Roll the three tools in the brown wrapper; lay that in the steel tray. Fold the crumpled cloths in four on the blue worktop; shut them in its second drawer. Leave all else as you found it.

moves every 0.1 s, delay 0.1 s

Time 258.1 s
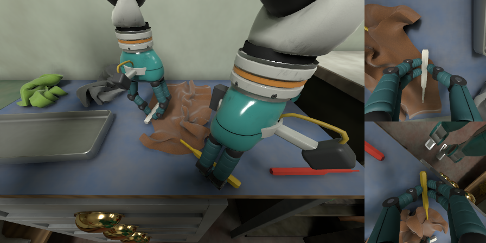C543 R517553276493600495427492432007t500487645i512510646m488511646e595491275 L480555314501600500404501528008t500512645i512486647m488486647e432445286 E500543

hold
hold
hold
hold
hold
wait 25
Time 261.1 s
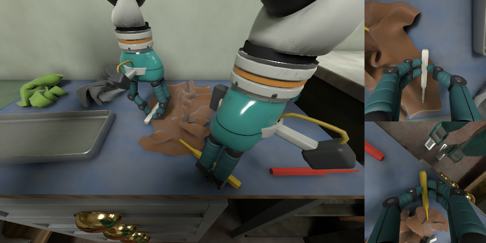C543 R517553276493600495427491432007t500487645i512510646m488511646e595491275 L480555314501600500404501528008t500512645i512486647m488486647e432445286 E500543

hold
hold
hold
hold
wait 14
R500501500501500499500
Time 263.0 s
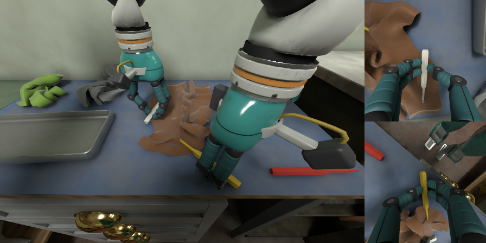C543 R517553276493600495427491432007t500487645i512510646m488511646e595491275 L480555314501600500404501528008t500512645i512486647m488486647e432445286 E500543

R498501502502500497500
R497500502502500497500
R496500503502500497500
R496501504503500497500
R496501504503500497500
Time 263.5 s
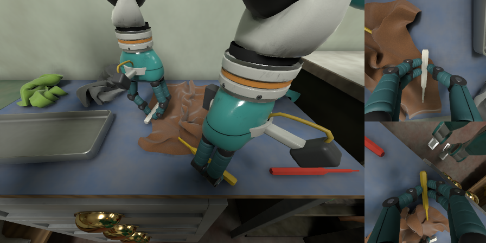C543 R515553278498600499427498432007t500487645i512510646m488511646e590490277 L480555315501600500404501528008t500512645i512486647m488486647e432445286 E500543

R497500502
hold
hold
hold
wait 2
L498497501
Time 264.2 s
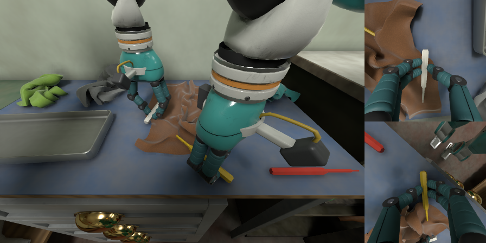C543 R514553278500600500427500432007t500487645i512510646m488511646e589490278 L480555315501600500404500528008t500512645i512486647m488486647e432445286 E500543

L498492501
L500483500
L500477499
L497477499500501500500
L493481498500502500500e491485494
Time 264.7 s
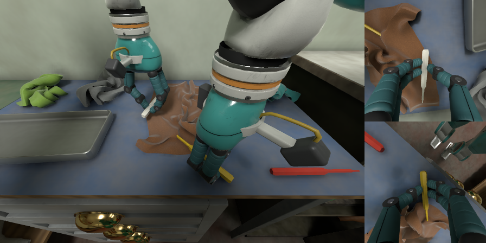C543 R514553278500600500427500432007t500487645i512510646m488511646e589490278 L479547315500600501404500528008t500512645i512486647m488486647e429440284 E500543

L487487496500507500500e488488494
L483491495500512500500e483492494
L478495494499515501500e479496494
L476497493499515501500e478497493
L476498493500515500500e478497492
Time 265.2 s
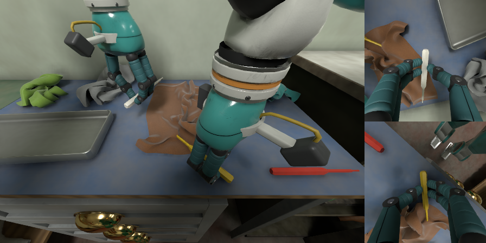C543 R514553278500600500427500432007t500487645i512510646m488511646e589490278 L472541312500600500410500543008t500512645i512486647m488486647e422435281 E500543

L476498493500515500500e478497491
Rm500476487 L475498493500515500500e478498491
L475498493500515501500
L476498493500515501500
L476498493500515500500
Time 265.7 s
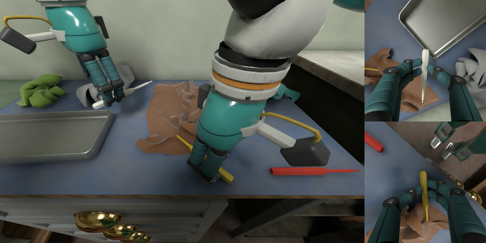C543 R514553278500600500427500432007t500487645i512510646m488511646e589490278 L457540308500600501427500569008t500512645i512486647m488486647e408434275 E500543

L475498493500515500500
L476498493499514501500
L477499493500514501500
L479501493500515500500e484499488
L481502494500515500500
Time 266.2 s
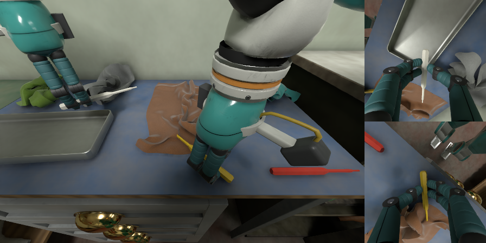C543 R514553278500600500427500432007t500487645i512510646m488511646e589490278 L446539305500600500447500585008t500512645i512486647m488486647e398434270 E500543

L482503494500515501500
L483505494500515501500
L484505495500515500500
L484504495500515500500e483510489
L484504494500514500500e483511489
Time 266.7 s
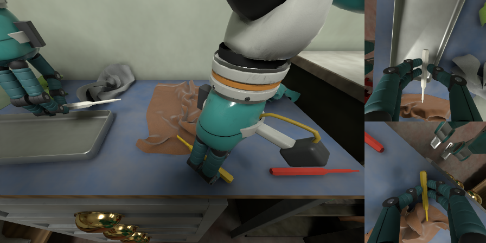C543 R514553278500600500427500432007t500487645i512510646m488511646e589490278 L435541302500600500475500597008t500512645i512487647m488486647e389437263 E500543

L484505494500514500500
L485506495500515501500
L487508496500514501500
L489512496500512500500
L493517497500507500500
